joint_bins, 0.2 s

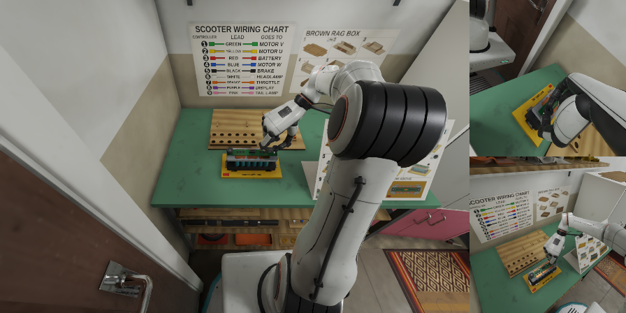R joints 17 18 95 -5 111 -167, 513 -31 103, -1 4 -100, -29 96 4, 8, tips 25 45 154, 25 86 156, 9 64 89, -14 61 79, -31 60 72. Torso joints 371. Base. Camera 20 152 635, 66 -3 -75, -5 -100 0

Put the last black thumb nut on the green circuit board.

128 128 128 128 128 128 0 128 128 128 128 128 128 128 128 128 128 128 128 128 128 128 128 128 128 128
